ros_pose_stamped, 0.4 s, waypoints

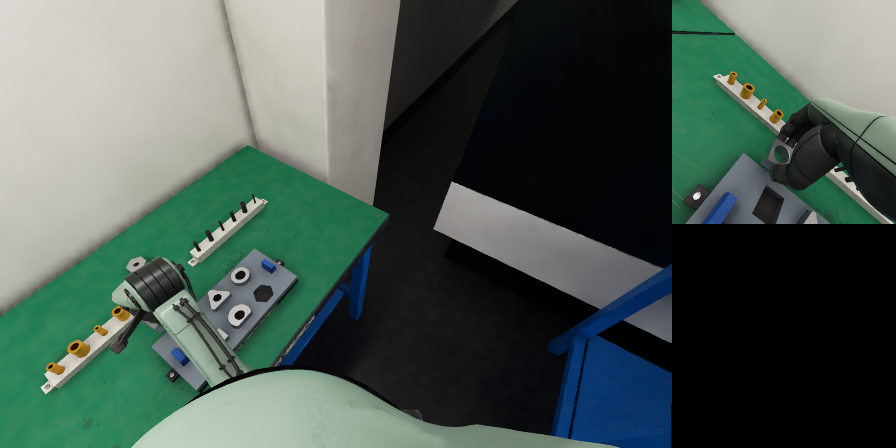R 533 230 89, 1 1 -100, 79 61 1, 36, tips 19 28 148, 31 84 150, 9 84 149, -14 52 68. Base. Camera 100 -31 772, 58 -26 -77, -41 -91 0
pose: {position: {x: 0.5329, y: 0.2297, z: 0.0888}, orientation: {x: 0.439, y: 0.898, z: 0.005, w: 0.003}}
gripper: {position: 0.0365}
thumb: {thumb_x: 0.0193, thumb_y: 0.0282, thumb_z: 0.1484}
index: {index_x: 0.0308, index_y: 0.0836, index_z: 0.1498}
middle: {middle_x: 0.0087, middle_y: 0.0840, middle_z: 0.1495}
ring: {ring_x: -0.0135, ring_y: 0.0520, ring_z: 0.0678}
base: {forward: 0.0000, left: 0.0000, turn_left: 0.000}

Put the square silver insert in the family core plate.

pose: {position: {x: 0.5074, y: 0.1696, z: 0.0805}, orientation: {x: 0.489, y: 0.872, z: 0.001, w: 0.001}}
gripper: {position: 0.0219}
thumb: {thumb_x: 0.0207, thumb_y: 0.0491, thumb_z: 0.1433}
index: {index_x: 0.0296, index_y: 0.0730, index_z: 0.1475}
middle: {middle_x: 0.0082, middle_y: 0.0732, middle_z: 0.1461}
base: {forward: 0.0003, left: 0.0000, turn_left: 0.000}
